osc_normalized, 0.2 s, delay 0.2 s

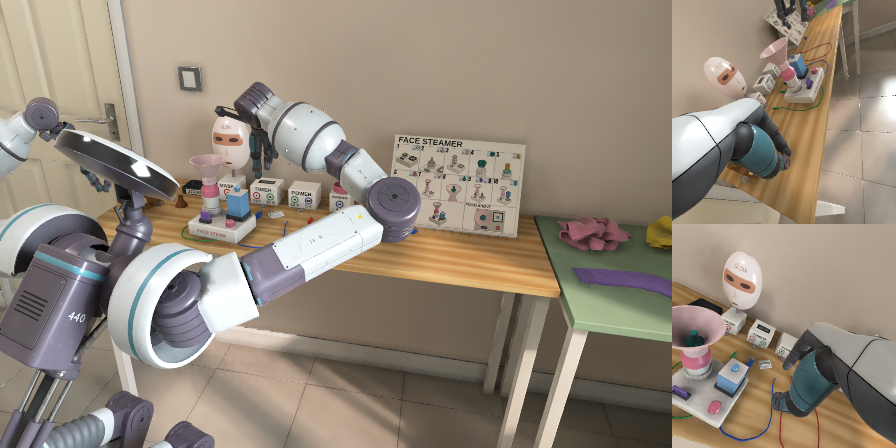R 678 -17 228, 0 10 -99, 98 21 2, 27, tips 21 25 153, 22 91 154, 8 54 93. L 464 421 152, -2 0 -100, -82 57 1, 0, tips 18 -49 152, 27 -64 155, 9 -55 85. Base. Camera -417 -834 722, 79 41 -44, 47 -88 3

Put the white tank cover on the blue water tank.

[0.000, -0.207, 0.012, -0.041, 0.001, -0.014, 0.55, 0.000, 0.000, 0.000, 0.000, 0.000, 0.000, 0.000, 0.000, 0.000, 0.000, 0.000, 0.000, 0.000, 0.000, 0.000, 1.00, 0.000, 0.000, 0.000, 0.000, 0.000, 0.000, 0.000, 0.000, 0.000, 0.000, 0.000, 0.000]
